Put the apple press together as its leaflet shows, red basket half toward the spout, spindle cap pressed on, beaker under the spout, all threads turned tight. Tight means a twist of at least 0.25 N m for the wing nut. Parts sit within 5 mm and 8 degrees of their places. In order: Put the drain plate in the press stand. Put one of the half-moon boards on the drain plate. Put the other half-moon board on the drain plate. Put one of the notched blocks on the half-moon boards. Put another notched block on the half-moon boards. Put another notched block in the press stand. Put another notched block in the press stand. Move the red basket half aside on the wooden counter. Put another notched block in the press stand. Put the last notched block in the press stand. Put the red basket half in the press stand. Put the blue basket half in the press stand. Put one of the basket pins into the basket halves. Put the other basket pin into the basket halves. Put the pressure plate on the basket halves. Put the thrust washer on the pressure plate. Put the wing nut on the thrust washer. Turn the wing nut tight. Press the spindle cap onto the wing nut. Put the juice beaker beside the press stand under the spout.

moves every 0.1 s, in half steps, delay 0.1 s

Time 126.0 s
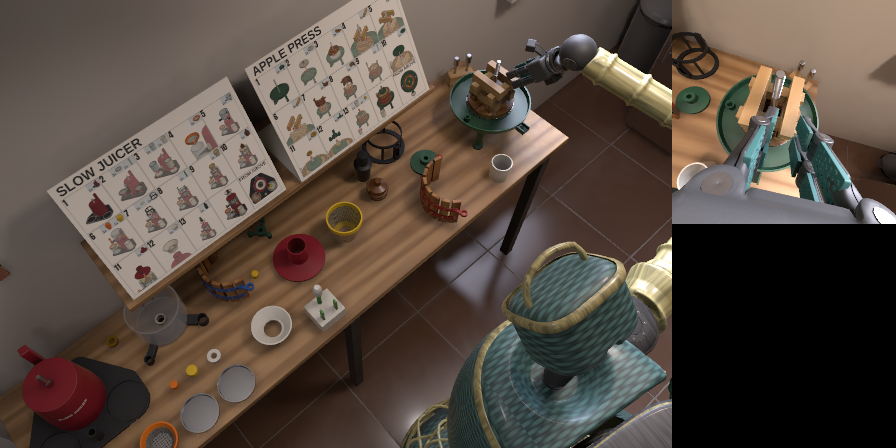C560 R612826552466583544579500562026e725803455

R423512424477520485500
R424514421477522484500e441482551
R423514422477520485500e441484549
R423516424478518487500e440484547
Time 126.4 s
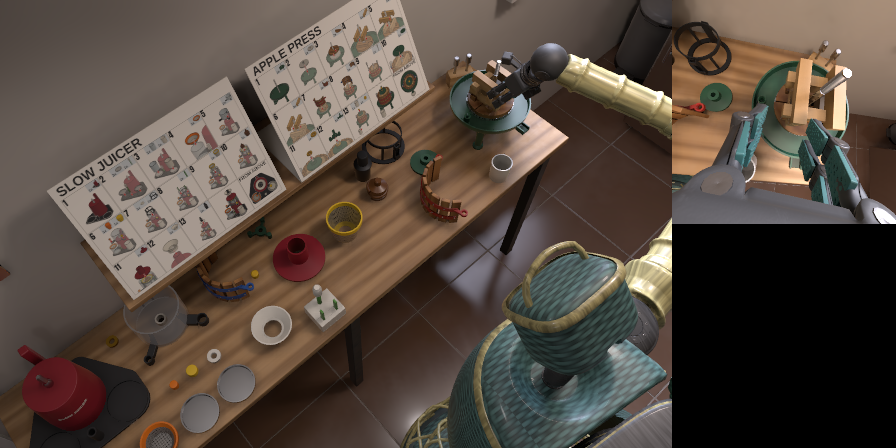C560 R598829538480591536586500550052e714799464

R426520425478516489500e438484546
R422520426481514491500e436484545
R420522427481510493500e431490544
R420524429481508493500e429492542
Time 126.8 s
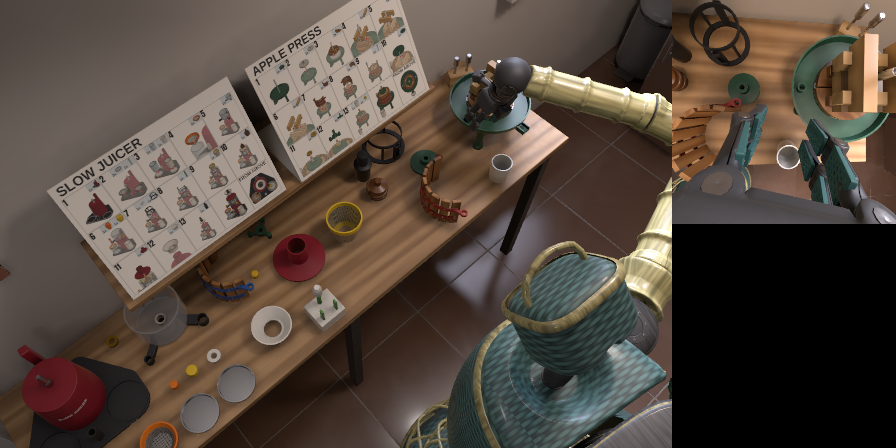C560 R579834520490597523592500539052e700796474

R423526430483508492500e428492540
R421524430484510494500e425490537
R421522430484508496500e426490533
R423522430484508496500e422496532
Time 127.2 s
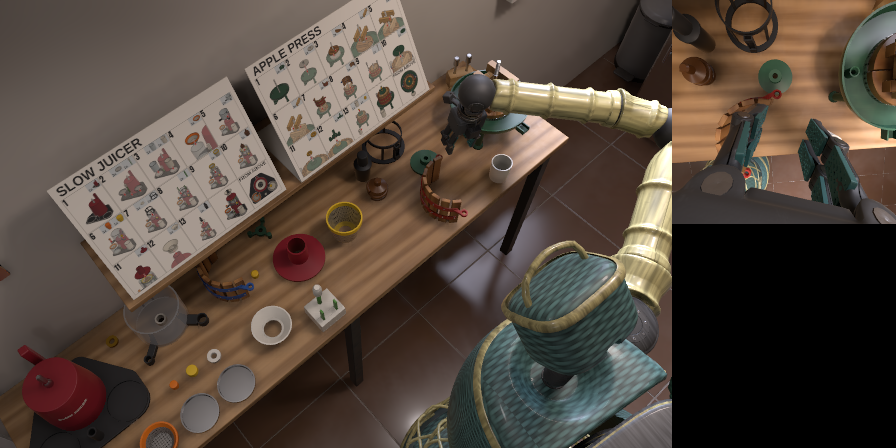C560 R563839505496599511594500533052e684794482

R428522435484508496500e425498529
R434522439484506496500e430502525
R447516452489504497500e447504519
R464510468493504498500
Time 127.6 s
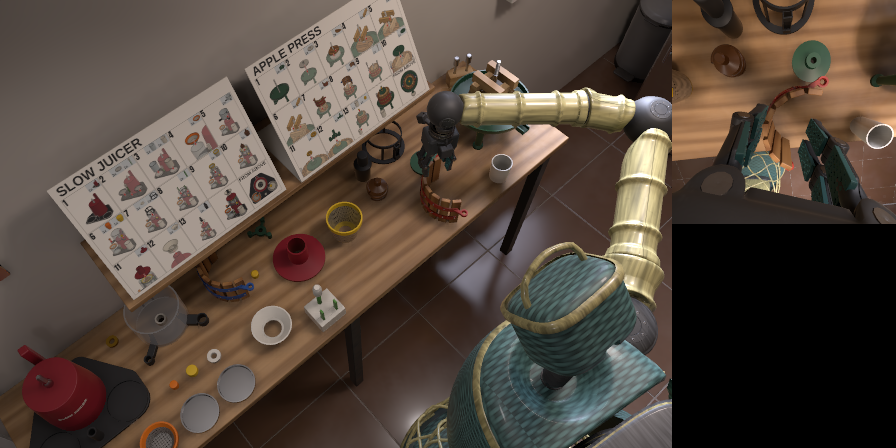C560 R550843493500600502596499529052e669794488

R483506484
hold
R500500500499500502500
hold
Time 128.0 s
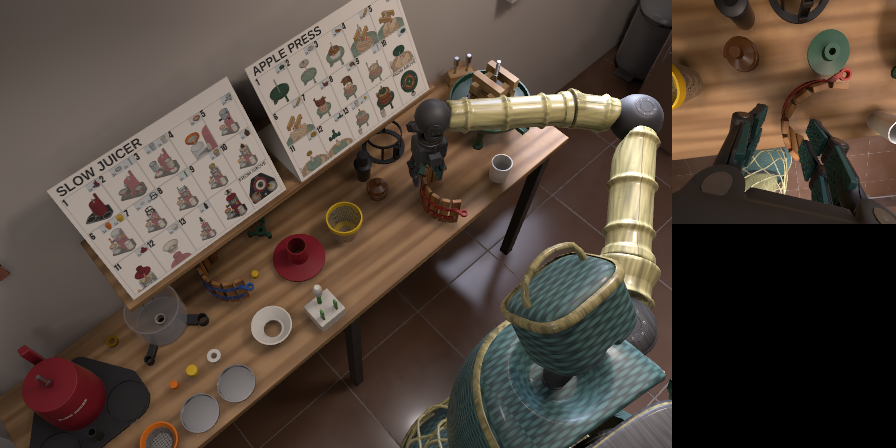C560 R546845490501600500596499527052e667794489

R500500500500500500478
R502518499
R506540498
R508554500500502500500e506526500
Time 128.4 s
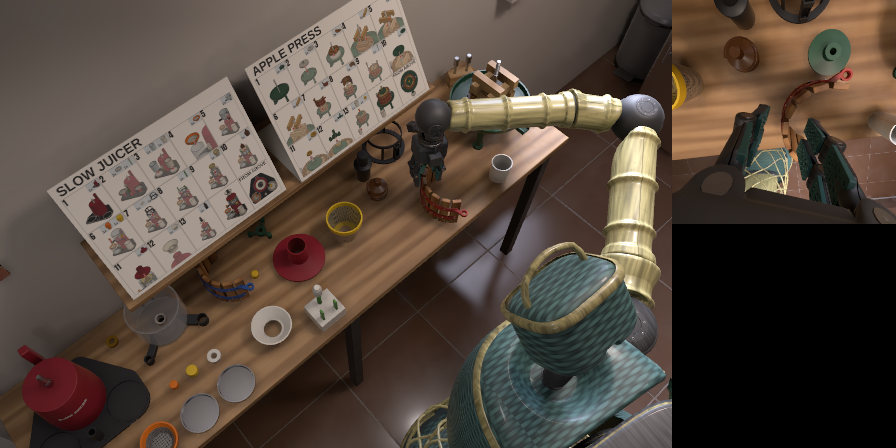C560 R547848490500600500596500527030e668795488

R506556500e504528501
R504548499e506524500
R501534498
R499518498
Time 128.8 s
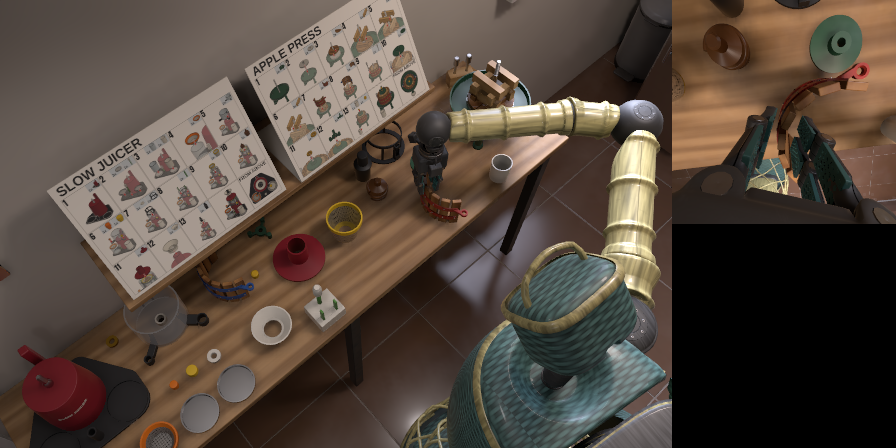C560 R548859490500600499596500526030e669800489

hold
hold
R500500500500500500470
R500500500
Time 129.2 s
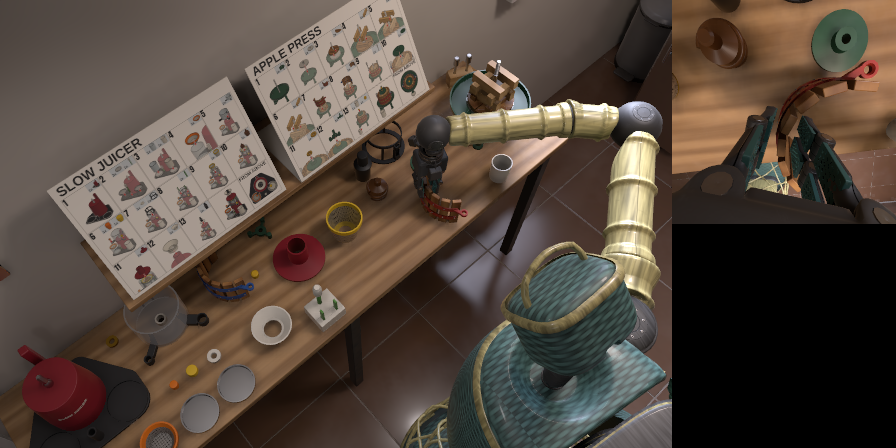C560 R548860490500600500596500526030e669801489

hold
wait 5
R499498498
hold
R498498499
